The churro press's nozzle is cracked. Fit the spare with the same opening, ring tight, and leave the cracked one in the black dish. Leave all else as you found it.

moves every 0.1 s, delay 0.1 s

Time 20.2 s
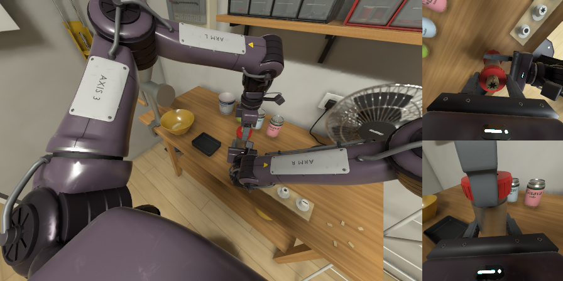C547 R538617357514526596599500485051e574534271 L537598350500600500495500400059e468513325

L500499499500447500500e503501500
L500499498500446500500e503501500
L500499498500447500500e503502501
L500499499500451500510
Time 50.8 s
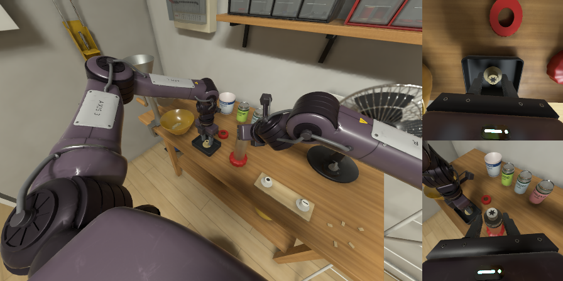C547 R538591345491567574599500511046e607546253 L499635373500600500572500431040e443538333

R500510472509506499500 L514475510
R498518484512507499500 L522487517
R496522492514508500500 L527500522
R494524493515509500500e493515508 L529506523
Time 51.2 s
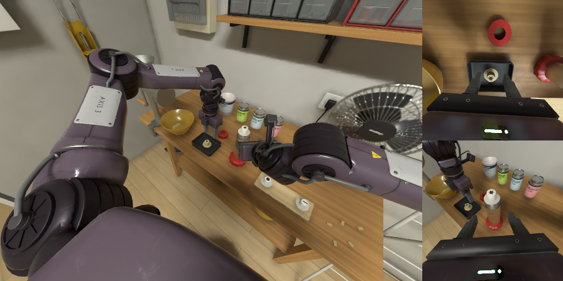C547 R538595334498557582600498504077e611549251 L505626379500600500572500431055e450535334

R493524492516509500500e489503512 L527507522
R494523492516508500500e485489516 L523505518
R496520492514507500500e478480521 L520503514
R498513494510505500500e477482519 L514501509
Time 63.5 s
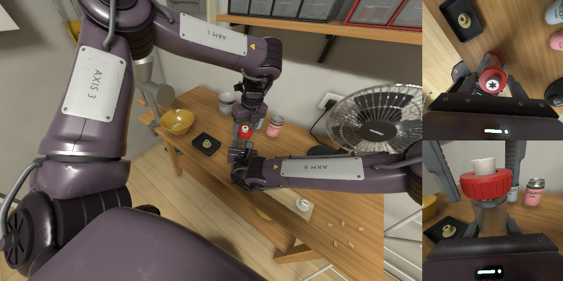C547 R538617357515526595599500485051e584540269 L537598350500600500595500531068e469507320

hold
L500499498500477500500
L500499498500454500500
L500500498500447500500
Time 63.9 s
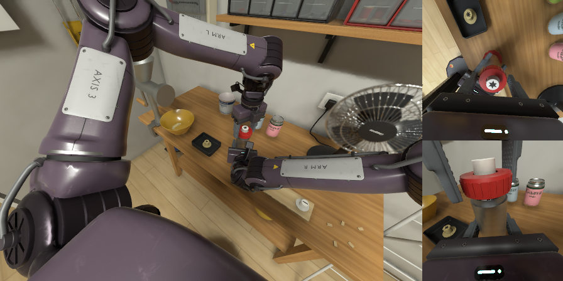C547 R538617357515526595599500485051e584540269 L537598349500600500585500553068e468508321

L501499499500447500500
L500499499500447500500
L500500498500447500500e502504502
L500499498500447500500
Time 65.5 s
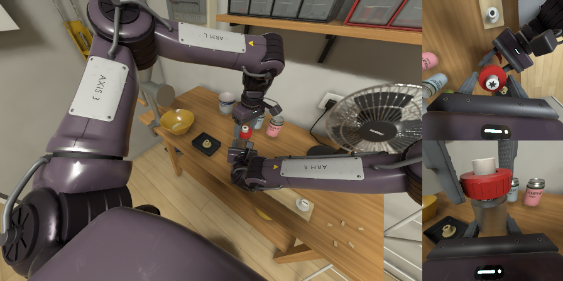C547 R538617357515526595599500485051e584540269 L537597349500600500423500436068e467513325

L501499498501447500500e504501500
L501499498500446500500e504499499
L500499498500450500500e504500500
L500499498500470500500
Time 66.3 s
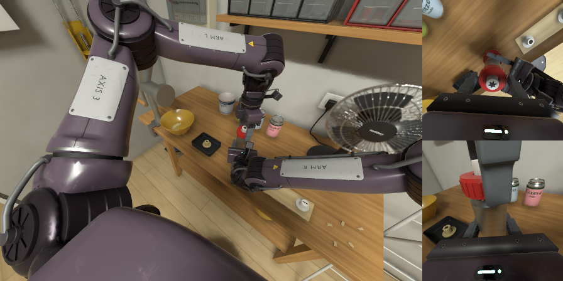C547 R538617357515526595599500485051e584540269 L537598349500600500512500401068e467513325

hold
hold
hold
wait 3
L500499498501523500500
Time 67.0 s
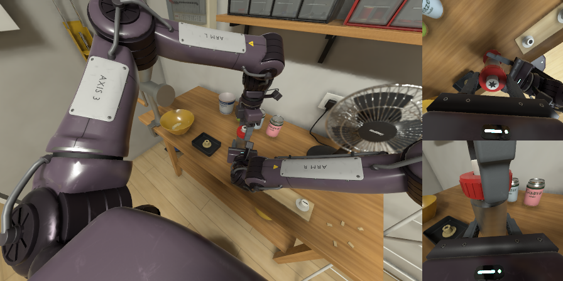C547 R538617357515526595599500485051e584540269 L537598349500600500512500401059e467513325

L500499498501546500500e506491493
L500499498500553500500
L500499498500553500500
L500499499500553500500
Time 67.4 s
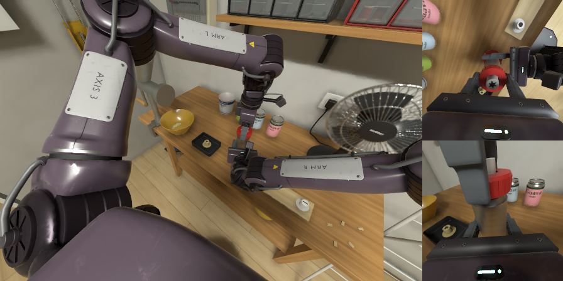C547 R538617357515526596599500485051e584540269 L537597349500600500458500409059e468510322

L500499499500553500500e505498498
L500500498501553500500e503502501
L500500498500553500500e503503502
L500499498500553500500e503502501
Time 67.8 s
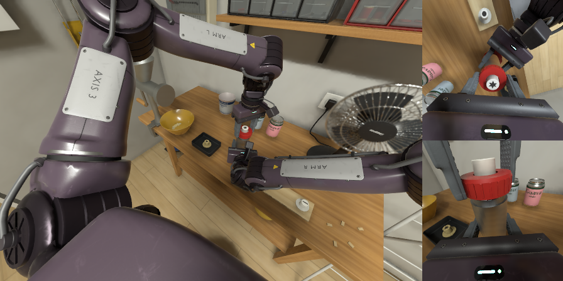C547 R538617357515526596599500485051e584540269 L537598349500600500405500468059e469508321

L500499498500553500500e503503501
L500499498500554500500
L500499498500554500500e503501501
L500500498500553500500e502504503
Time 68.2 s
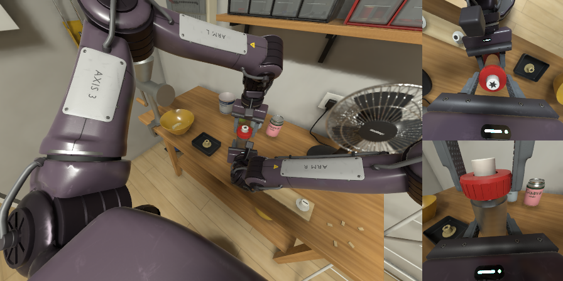C547 R538617356515526595599500485051e584540269 L537597349500600500412500548059e469508321

L499500499500553500500e503502501
L500500498500553500500e503502501
L500500498500553500500e504502501
L500499499500554500500e504502501
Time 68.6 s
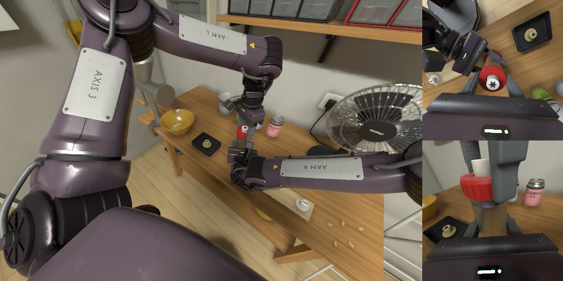C547 R538617357515526595599500485051e584540269 L537598349500600500475500597059e468508321

L499499499500553500500e503503502
L499500499500553500500
L500500498500553500500e504502501
L500500498501553501500
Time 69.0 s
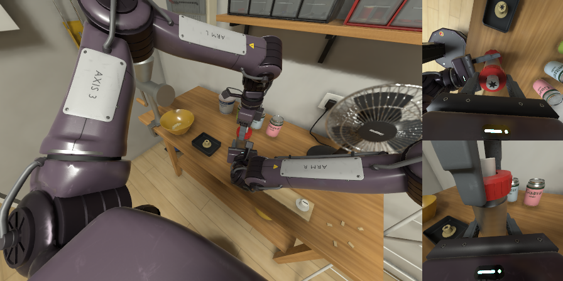C547 R538617357515526595599500485051e584540269 L537598349500600500554500584059e468508321

L500500499500550500510
L500499499500531500509
hold
hold
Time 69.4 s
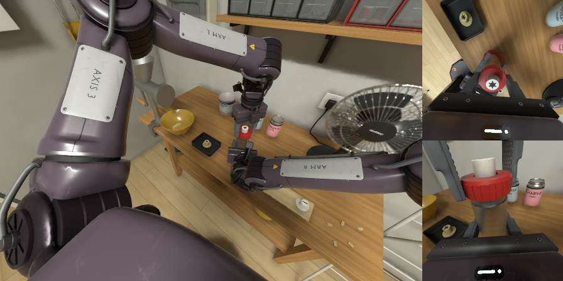C547 R539617357515526595599500485051e584540269 L537598350500600500595500532066e469507320

L500499498500500500500
hold
hold
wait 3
L500500499500477500500
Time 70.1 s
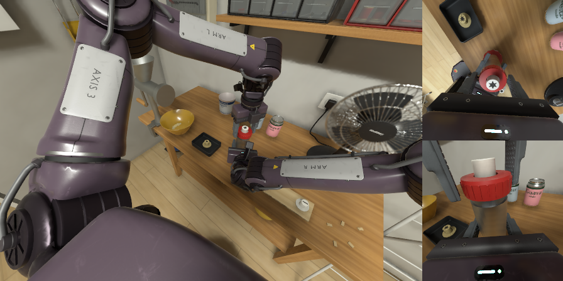C547 R538617357515526595599500485051e584540269 L537598349500600500595500531068e469506320

L500500499500454500500
L500499499500448500500
L500499498500447500500
L500499498501446500500
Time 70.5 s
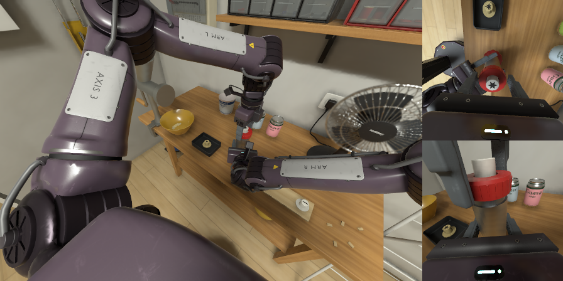C547 R538617357515526595599500485051e584540269 L537598350500600500557500582068e468510322

L500499498501447500500e503507504
L500500498500447500500e504503501
L501499498500447500500e504501500
L501499498500447500500e504502501
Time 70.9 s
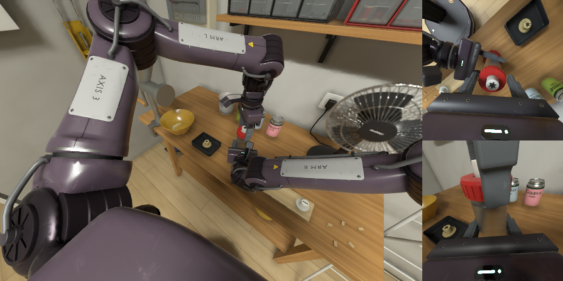C547 R538617357515526595599500485051e584540269 L537598349500600500478500598068e467513324

L500499498500447500500e504501500
L499500499500447500500e503502501
L500499499500447500500e503501500
L500499498500447500500e503502501
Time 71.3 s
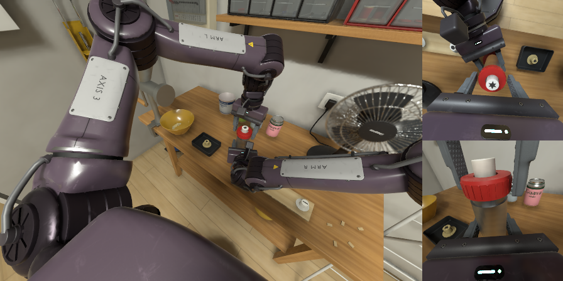C547 R538617357515526595599500485051e584540269 L537598350500600500414500551068e467513325

L500499498501447500500e504501500
L500500498501446500500e504501500
L501499498500446500500e504501500
L500499499500447500500e504502501
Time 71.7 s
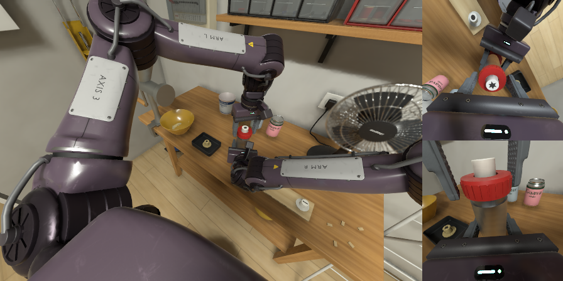C547 R538617357515526596599500485051e584540269 L537598349500600500404500471068e467513325

L500500499500447500500e504499499
L500500498500447500500
L500499498500447500500e504501500
L500499499500447500500
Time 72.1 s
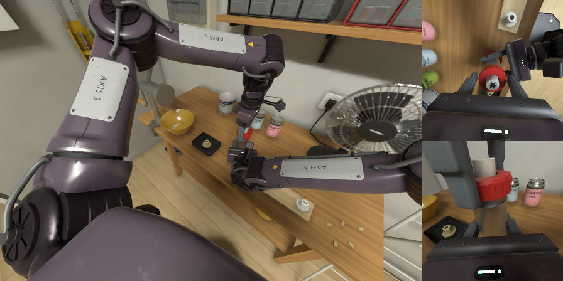C547 R538617357515526595599500485051e584540269 L537598349500600500455500410068e467513325

L500498498500450500500e504499499
L500500498500469500500
hold
L500499498500499500500
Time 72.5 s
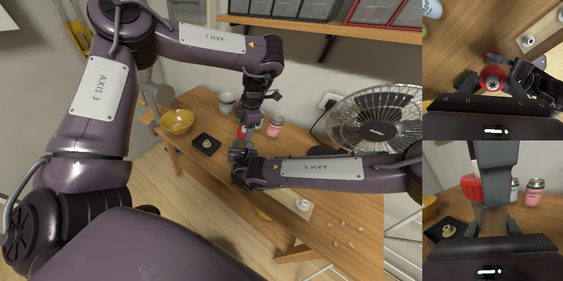C547 R538617357515526596599500485051e584540269 L537598349500600500512500401068e468513324

L500499499500500500479
hold
hold
hold
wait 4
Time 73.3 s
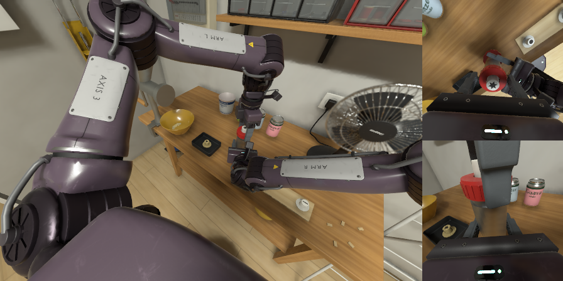C547 R538617357515526595599500485051e584540269 L537598350500600500512500401068e468513325

hold
hold
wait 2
L500499498501523500500e505494496
L500499498501546500500
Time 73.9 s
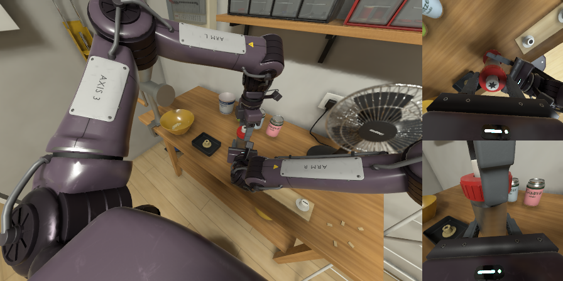C547 R538617357515526595599500485051e584540269 L537598349500600500512500401058e468513325

L500499498500553500500
L500499499500553500500
L500499498500553500500e505496496
L500499498500550500500e503502501
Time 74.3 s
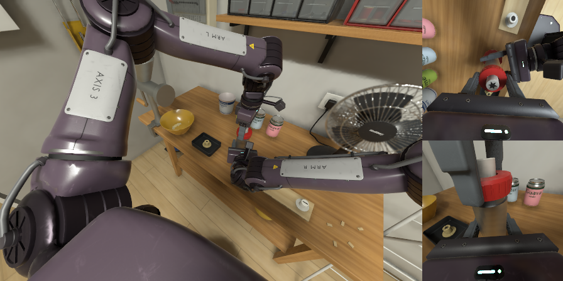C547 R538617357515526595599500485051e583540269 L537598349500600500441500420058e468509322

L500499498500538500500
L500499498500525500500
L500499498500519500500
L500499498500518500500e503503501
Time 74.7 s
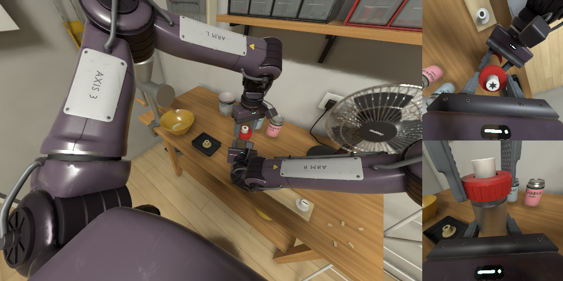C547 R538618356515526595599500485051e583540269 L537598349500600500406500466058e469508321

L500499498500517500500e502506504
L500499498500519500500
L500499498500533500500e503501500
L500499498500544500500
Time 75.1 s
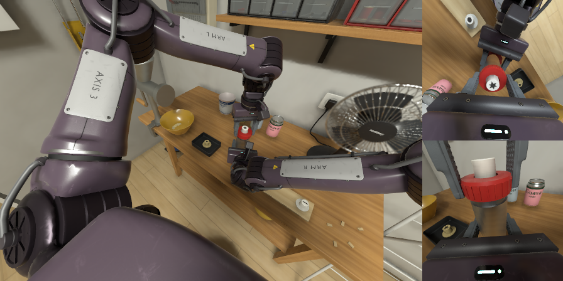C547 R538617356515526595599500485051e584540269 L537598349500600500400500495058e468509322

L500499498500536500500e504500499
L500499498500524500500e503504503
L500499499500519500500
L500499499500518500500e503503501
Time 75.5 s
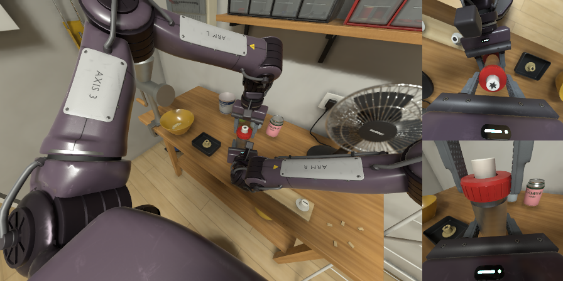C547 R538617356515526596599500485051e584540269 L537598349500600500411500546058e468509322

L500499498500517500500
L500499498500520500500
L500499498500533500500e503500500
L500499498500546500500e503501501
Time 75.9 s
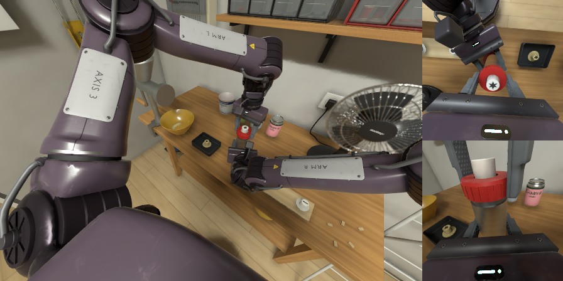C547 R538617357515526595599500485051e584540269 L537598349500600500428500570058e469508321

L499499499500552500500e503501501
L499499499500553500500e503502501
L500499498500553500500e504501500
L500499498500553500500e504502501
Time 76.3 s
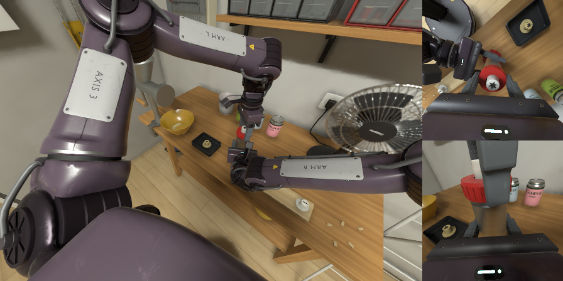C547 R538617357515526595599500485051e584540269 L537598349500600500496500600058e468509321

L500499498500553500500e504501500
L499499499500553500500e504502500
L500499498501554500500
L500499499501550500510
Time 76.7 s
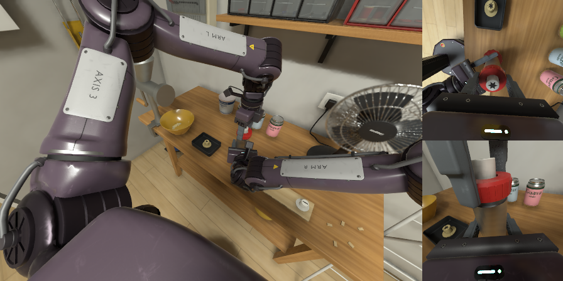C547 R538617357515526595599500485051e584540269 L537598349500600500570500571058e468508321

L500499499500530501500
L500499499500510500500
hold
hold
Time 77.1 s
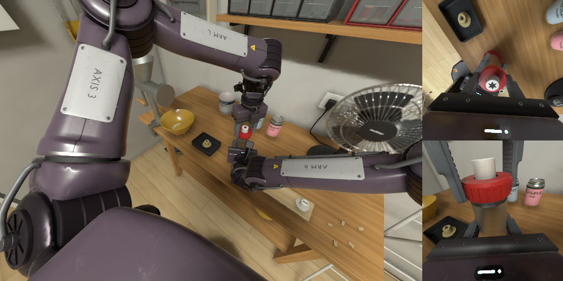C547 R538617357515526595599500485051e584540269 L537598350500600500595500530062e469506319

hold
hold
hold
L500499498500477501500
L500499498500454500500
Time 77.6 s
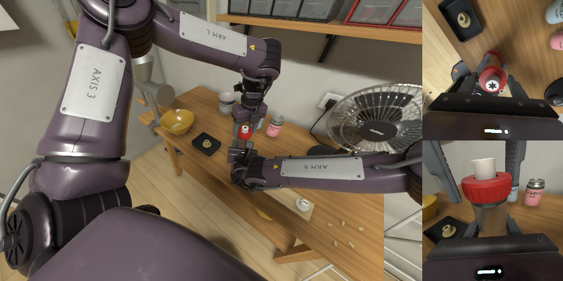C547 R538617357515526596599500485051e584540269 L537598350500600500595500531068e469506319

L500500499501447500500
L499500499500447500500
L500499498500447500500
L500499498500447500500
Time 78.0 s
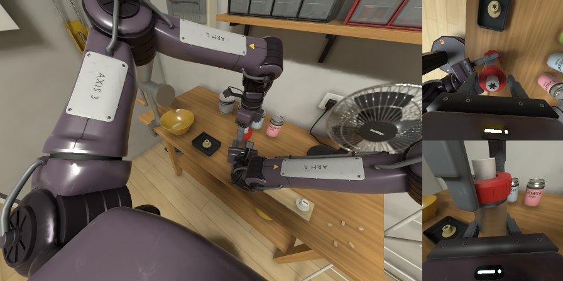C547 R538617357515526595599500485051e584540269 L537598349500600500548500588068e468511323

L500499498500447500500e503503502
L500499499501447500500
L501499498501447500500e504500500
L500500498500447500500
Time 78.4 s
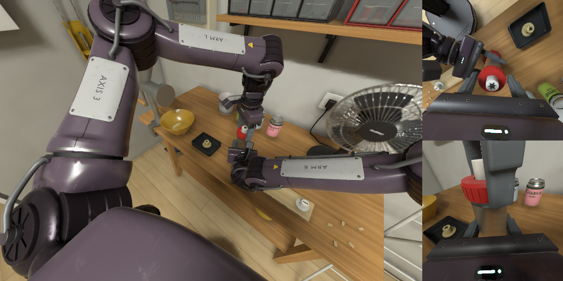C547 R538617357515526596599500485051e584540269 L537598350500600500469500595068e467514325

L500499498500447500500e504500499
L500500498500447500500
L500498498500447500500e504499499
L500499499500447500500e504498499
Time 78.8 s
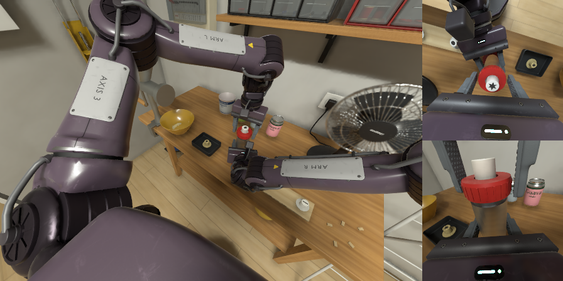C547 R538617357515526596599500485051e584540269 L537598349500600500409500542068e467514325

L500499499501447500500e504499499
L500500498500446500500e503502501
L500499498500447500500e504501500
L500499499500447500500e504502500
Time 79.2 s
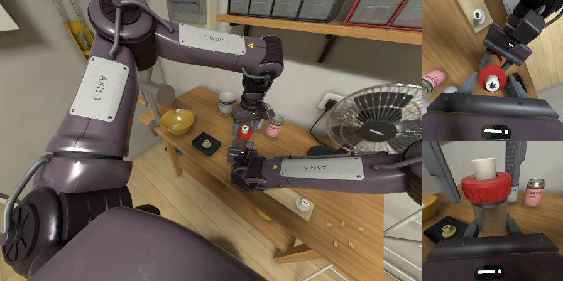C547 R538617357515526596599500485051e583540269 L537599349500600500408500462068e467513325

L500499498500447500500e504501500
L500499498500447500500e503502501
L500499498500447500500e504501500
L500500498500450500500
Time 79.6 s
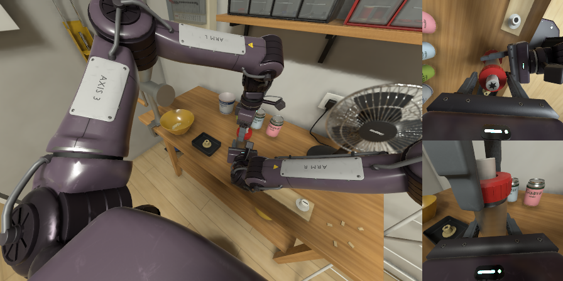C547 R538617357515526596599500485051e584540269 L537598349500600500465500406068e467513325

L501499498501469500500
L500499499
L500499499500499500500
L500499498500500500479
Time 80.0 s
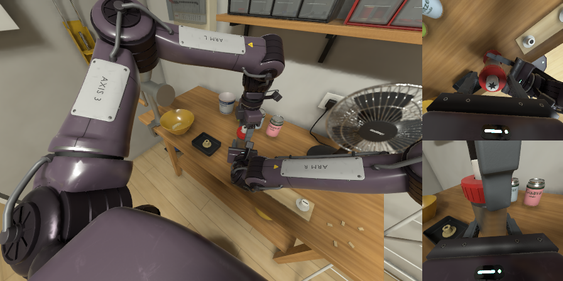C547 R538617357515526595599500485051e584540269 L537598349500600500512500401068e467515325

hold
hold
hold
hold
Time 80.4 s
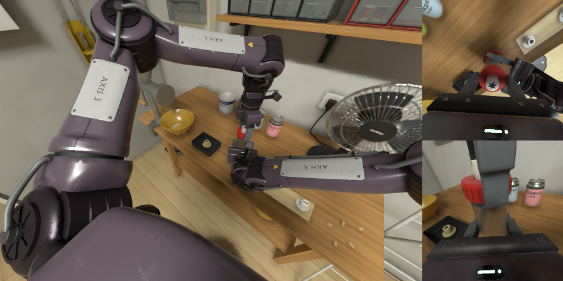C547 R538617357515526595599500485051e584540269 L537598349500600500512500401060e467515326

hold
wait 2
L500499499500523500500e505495497
L500499499500546500500
L500500498500554500500
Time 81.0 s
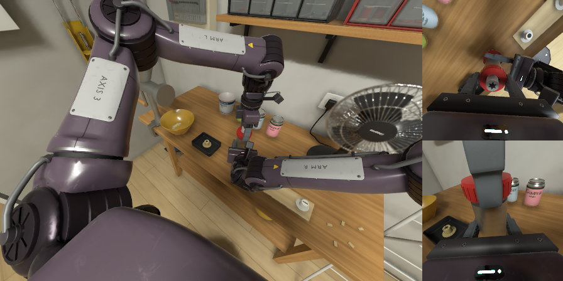C547 R538617357515526595599500485051e584540269 L537599350500600500487500401059e467514325

L500500498500554500500e507489492
L500499498500554500500
L500499498500554501500e506497497
L500499498500554501500e504503501
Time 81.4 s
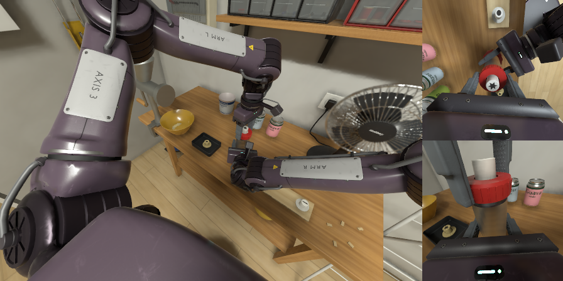C547 R538618357515526596599500485051e583540269 L537599350500600500418500443059e468509322

L500499498500554500500
L500500498500554500500e504502500
L500499498500554501500e505503501
L500499498500554501500e504502501
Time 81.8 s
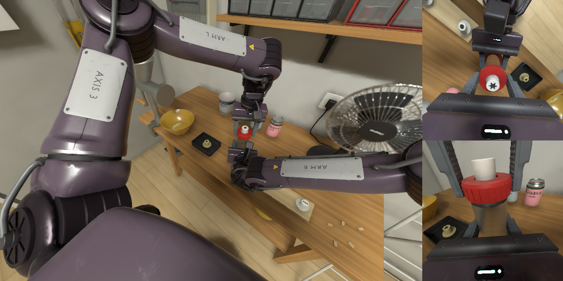C547 R538617357515526595599500485051e584540269 L537599350500600500402500522059e468509322

L499499498500554500500e503502501
L499499498501554500500e504500500
L500499498501554500500e504502501
L500500499500554501500
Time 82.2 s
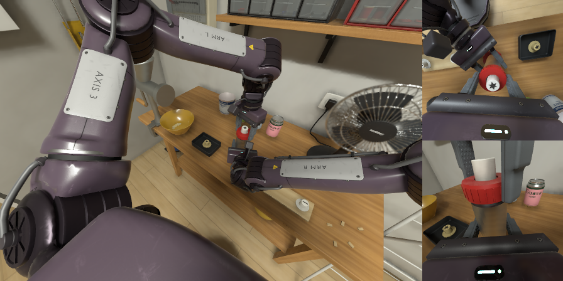C547 R538617356515525596599500485051e583540269 L537599349500600500451500587059e468509322

L500500499500554500500e504501500
L499499498501554500500e501504503
L499499499501554500500
L499499499500554500500e503502501
